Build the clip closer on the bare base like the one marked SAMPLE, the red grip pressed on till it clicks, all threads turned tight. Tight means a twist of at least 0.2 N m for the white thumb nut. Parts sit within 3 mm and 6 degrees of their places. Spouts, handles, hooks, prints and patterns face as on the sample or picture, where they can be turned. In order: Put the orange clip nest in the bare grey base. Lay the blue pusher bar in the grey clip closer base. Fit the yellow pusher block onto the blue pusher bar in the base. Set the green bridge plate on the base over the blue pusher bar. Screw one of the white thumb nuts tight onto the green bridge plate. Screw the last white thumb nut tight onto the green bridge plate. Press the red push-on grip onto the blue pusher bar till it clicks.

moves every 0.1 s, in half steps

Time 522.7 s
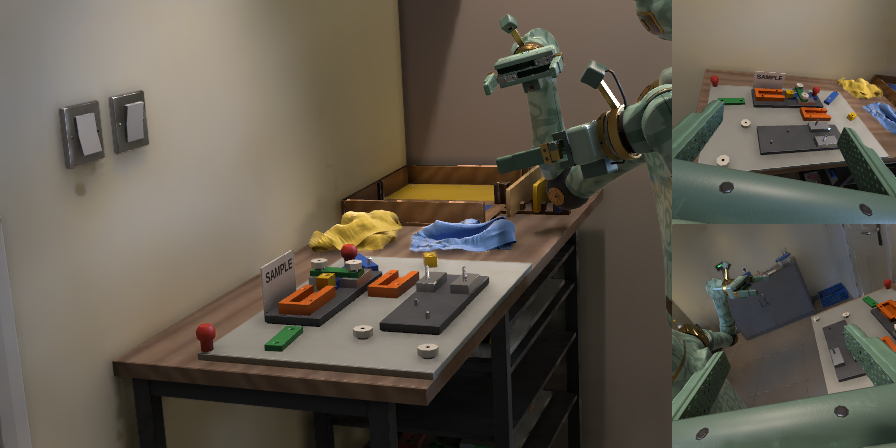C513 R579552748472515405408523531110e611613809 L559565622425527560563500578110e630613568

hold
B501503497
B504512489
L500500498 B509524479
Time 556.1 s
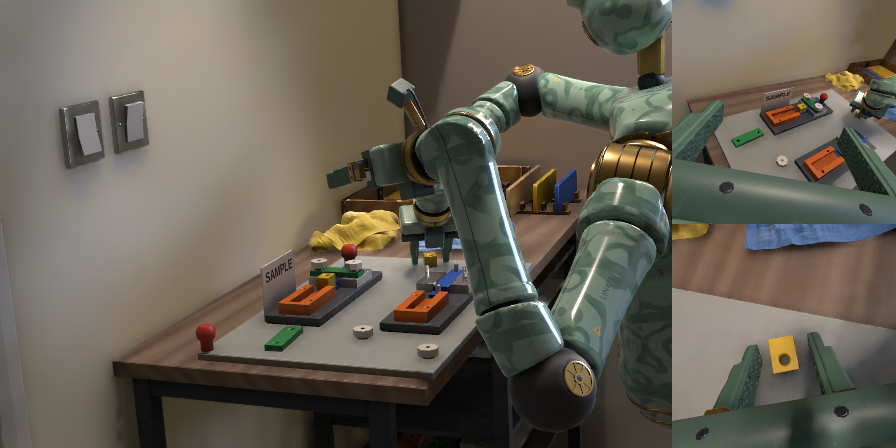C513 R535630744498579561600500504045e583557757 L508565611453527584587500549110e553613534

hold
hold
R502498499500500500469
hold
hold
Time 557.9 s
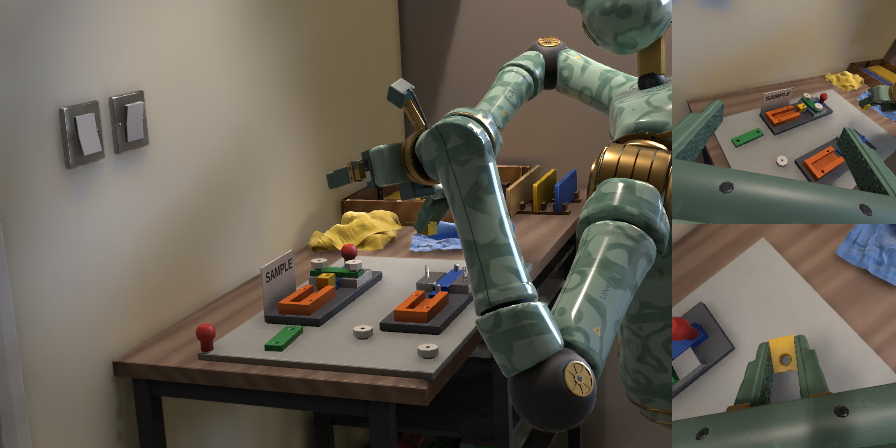C513 R532612730458579545573500568021e593546762 L508565611453527584587500549110e553613534

R494494443500440500500
R496494442498442501500
R496494442498442501500
R496494442500442500500
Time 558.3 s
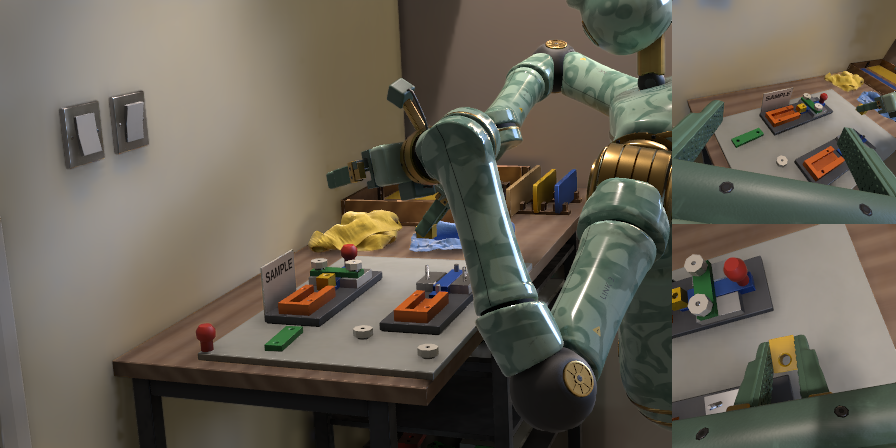C513 R531611718443579523538500593021e597548765 L508565611453527584587500549110e553613534

R498494443500442500500e517504511
R498492441497440499500
R500492441497440499500
R500494441500440500500
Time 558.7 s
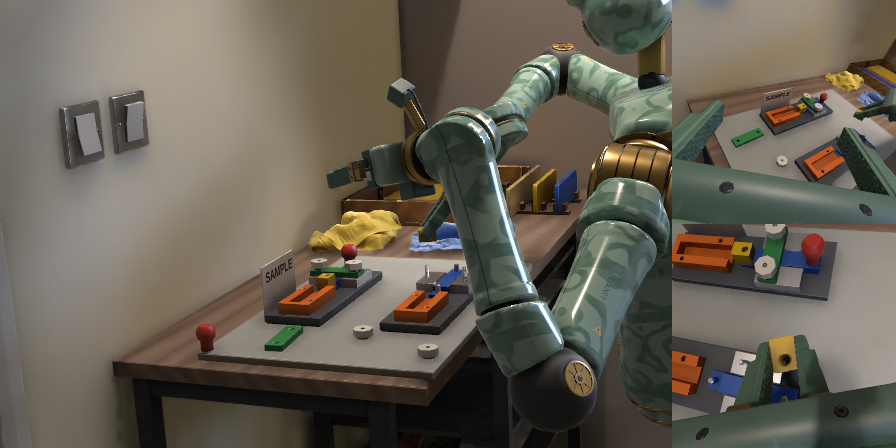C513 R531610705439579497495500600021e600550768 L508565611453527584587500549110e553613534

R502494442500442500500
R502494442499442498500
R502492442497442499500e497500499
R504492441498440501500
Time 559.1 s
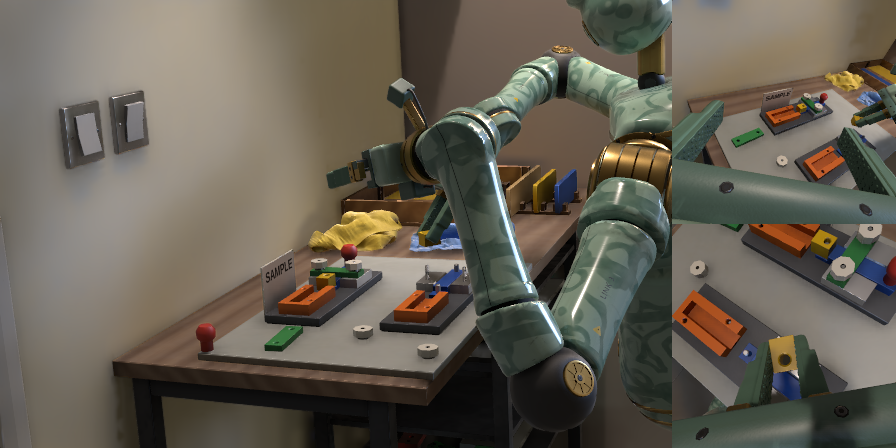C513 R531608693446579471454501589021e600551768 L508565611453527584587500549110e554612534

R507494442500440500500
R507496442500440500500
R505500445499442498500
R508508450500444500500
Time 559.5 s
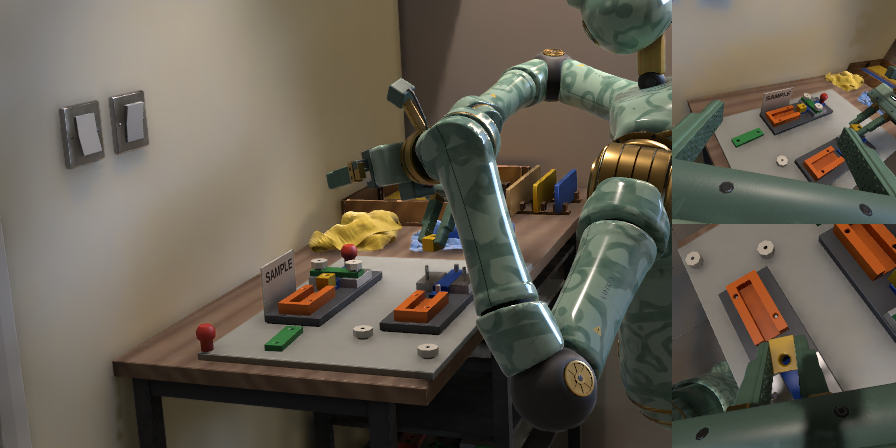C513 R532608681464580452421501561021e596552766 L508565611453527584587500549110e554612534

R507530466500452500500
R506550481498464501500
R504552492498476501500
R504542499500484500500
